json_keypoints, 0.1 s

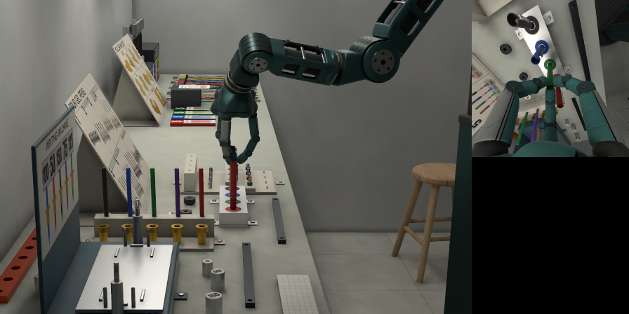R 231 468 136, -1 1 -100, -99 -17 1, 10, tips 0 -13 153, 12 7 153, -11 7 152. Base. Camera -1228 1226 564, 86 -45 -25, -46 -89 1
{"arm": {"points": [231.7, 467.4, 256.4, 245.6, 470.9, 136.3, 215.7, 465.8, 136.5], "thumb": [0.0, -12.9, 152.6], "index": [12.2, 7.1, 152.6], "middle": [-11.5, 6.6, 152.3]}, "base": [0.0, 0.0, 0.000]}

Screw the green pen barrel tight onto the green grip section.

{"arm": {"points": [231.5, 468.1, 256.2, 240.0, 464.7, 136.2, 221.4, 472.2, 136.3], "thumb": [0.0, -4.8, 148.6], "index": [2.2, 1.6, 146.8], "middle": [-3.6, 1.7, 147.8]}, "base": [0.2, 0.0, 0.000]}
